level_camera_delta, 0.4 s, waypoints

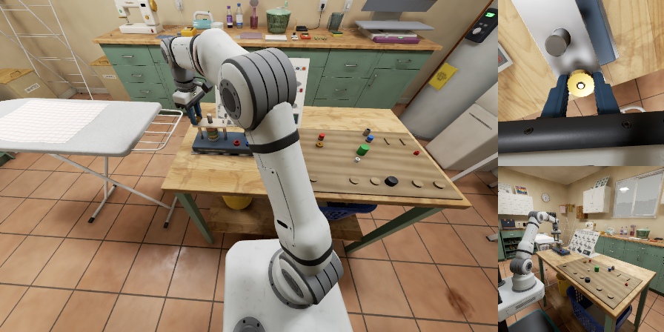R -205 385 553, 0 100 1, -37 1 -93, 28. Base. Camera 527, 0 77 63, 100 0 0

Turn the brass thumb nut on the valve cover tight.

R501500497499573500472 B500500500
